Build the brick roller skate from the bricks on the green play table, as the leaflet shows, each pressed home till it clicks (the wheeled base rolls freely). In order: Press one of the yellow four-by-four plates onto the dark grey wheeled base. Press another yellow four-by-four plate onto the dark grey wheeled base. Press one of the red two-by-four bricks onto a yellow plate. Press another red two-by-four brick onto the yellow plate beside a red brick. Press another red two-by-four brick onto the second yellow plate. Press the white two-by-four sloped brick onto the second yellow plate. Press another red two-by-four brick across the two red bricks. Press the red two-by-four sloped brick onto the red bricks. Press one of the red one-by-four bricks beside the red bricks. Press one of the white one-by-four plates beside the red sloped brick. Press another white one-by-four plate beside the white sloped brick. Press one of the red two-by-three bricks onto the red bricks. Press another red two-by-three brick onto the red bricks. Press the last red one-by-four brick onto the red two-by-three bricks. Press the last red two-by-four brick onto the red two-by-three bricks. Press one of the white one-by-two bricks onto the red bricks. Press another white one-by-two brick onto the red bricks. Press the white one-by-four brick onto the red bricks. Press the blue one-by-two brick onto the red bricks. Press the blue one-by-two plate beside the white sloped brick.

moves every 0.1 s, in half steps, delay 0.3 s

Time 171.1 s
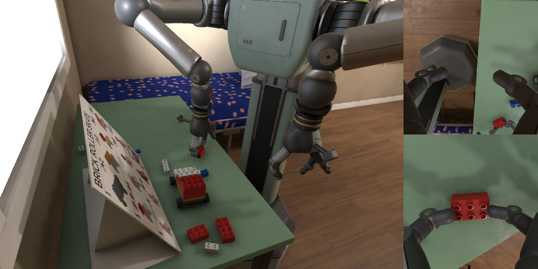C531 R503631438501600502537498593038t500472626i523598633m500528630r477602630e446514454 L563601372500600500405500468058t500539636i523400631m500463637r477398629e627502352

Rr500497502
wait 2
R500504504
hold
R500500504
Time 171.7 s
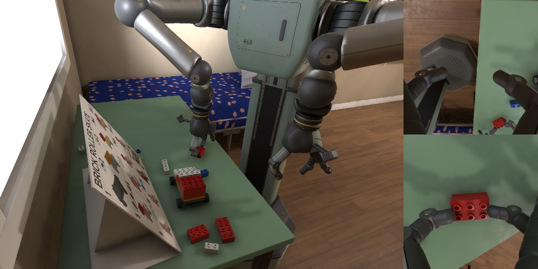C531 R503631438501600502536498593038t500472626i523594637m500528630r477595635e446514454 L563601372500600500405500468058t500539636i523400631m500463637r477398629e627502352

R500498504
R498498502t500502501m500494498r500500501
R498492502t500503501i500504497m500493498r500499501
R498474502t500504500i500503497m500492498r500497502
R500452502500496500500t500506499i500502498m500492498r500498501
R500428502500486500500t500507498i500501499m500491497r500497502
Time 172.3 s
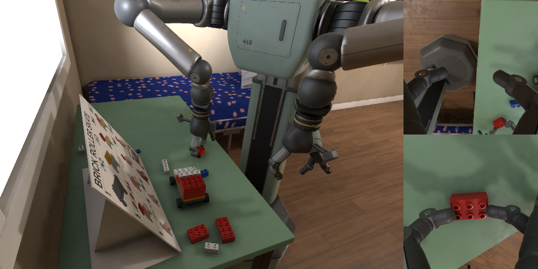C531 R503630438501600502536498593038t500472627i523594637m500527630r477595635e446514454 L563601372500600500405500468058t500539636i523400631m500463637r477398629e627502352

R500408500500480500500t500508497i500502499m500490496r500497502e500422516
R499400488500478500500i500502498m500488496r500496503e506414517
R497408472500476500500e508422517
R494438440502474500500t500509497i500499500m500487495r500497502
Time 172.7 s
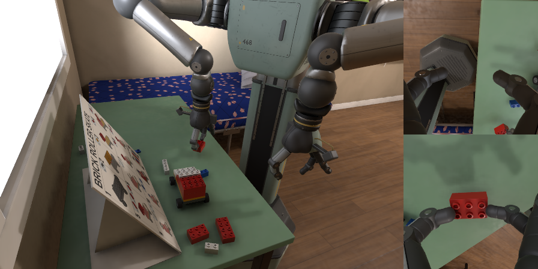C531 R503621438501600502532497595037t500472629i523592638m500526631r477592637e445506456 L563601372500600500405500468058t500539636i523400631m500463637r477398629e627501352

R489470411502476500500t500510496i500495503m500486494
R488490399502476500500i500493504m500485494r500498501
R489498397500476500500t500511495i500493504m500484493r500497501
R489498395498476500500i500494504m500483493r500497502
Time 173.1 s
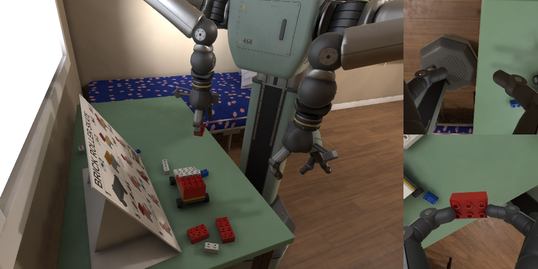C531 R502602431501600503514497599037t500472629i523594636m500526631r477589640e447490458 L563601372500600500405500468058t500539636i523400631m500463637r477398629e627501352

R489498397498476500500t500512495i500495503m500482492r500496502e546500455
R490500399500474500500t500512494i500495503r500496502e551500452
R489500397500474500500t500513494i500496502m500481491
R488502401498476500500i500496502m500480491r500496502
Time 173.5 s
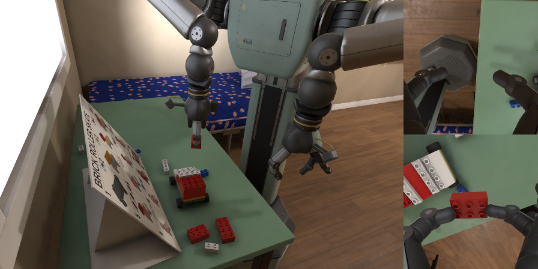C531 R499601407500600503496497600037t500472629i523586641m500526631r477585641e454490450 L563601372500600500405500468058t500539636i523400631m500463637r477398629e627501352

R489508409498478500500
R491522437498484500500
R494532464498488500500
R497522486i500498501r500498501
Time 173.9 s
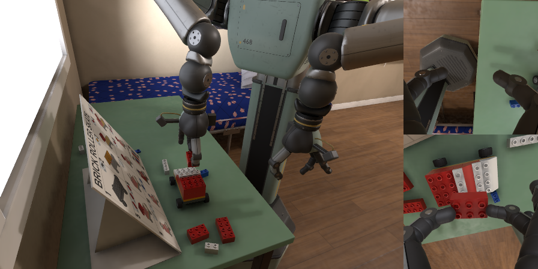C531 R497602384500600504477496597037t500472629i523581644m500526631r477581643e466491439 L563601372500600500405500468058t500539636i523400631m500463637r477398629e627501352

R498508500498498500500
R500498504
hold
R500498502
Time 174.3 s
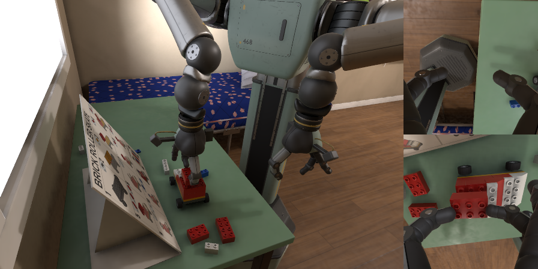C531 R496607374500600504468496595037t500472629i523579645m500526631r477579645e473496434 L563601372500600500405500468058t500539636i523400631m500463637r477398629e627501352

hold
hold
hold
R498498504
hold
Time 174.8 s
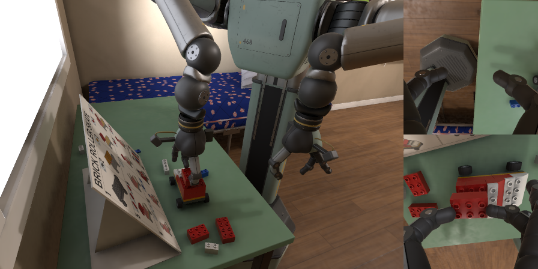C531 R496607374499600503467497594037t500472629i523578645m500526631r477578645e473496434 L563601372500600500405500468058t500539636i523400631m500463637r477398629e627501352

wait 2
R496504500494498499500
R492510501490498497500
R494510505
R497508508496500498500
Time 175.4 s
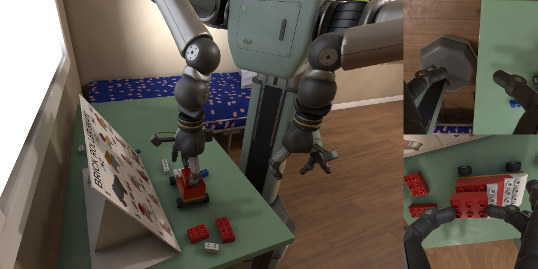C531 R495607374499600503467497595037t500472629i523578645m500526631r477578645e473496434 L563601372500600500405500468058t500539636i523400631m500463637r477398629e627501352

hold
R500500504500500500500
hold
hold
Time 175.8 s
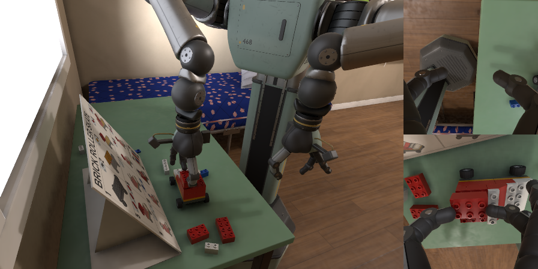C531 R494609374501600498467502594037t500472629i523578645m500526631r477578645e469497436 L563601372500600500405500468058t500539636i523400631m500463637r477398629e627501352

hold
R499500506
R499502506
R500506504t500513493m500481492
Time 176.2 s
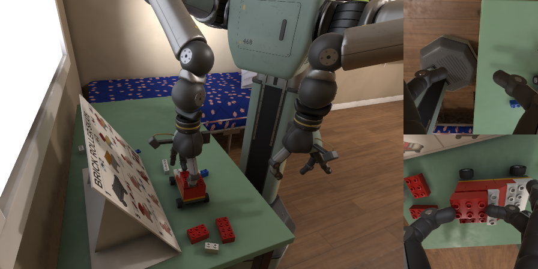C531 R494609375501600498467502594037t500472629i523578645m500526631r477578645e469497436 L563601372500600500405500468058t500539636i523400631m500463637r477398629e627501352

hold
hold
hold
R498506504
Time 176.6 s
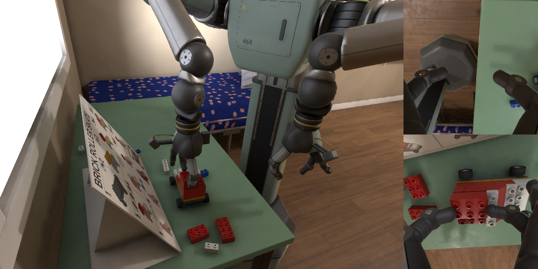C531 R494610375501600498467503594037t500472629i523578645m500527631r477578645e469498436 L563601372500600500405500468058t500539636i523400631m500463637r477398629e627501352

R498510504
R499516506
R499518506
R498520504
